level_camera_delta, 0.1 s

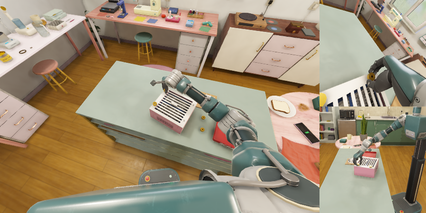R 36 595 503, 0 100 0, -17 0 99, 18, tips 16 28 124, 24 60 125, 6 62 125, -10 41 58, -21 41 53. Base. Head -5 58. Camera 729, 0 85 53, 100 0 0

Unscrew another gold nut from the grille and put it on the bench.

R500500500501452500485t498507498i499496499m500495498r500500499l500501498 B500500500 E501499
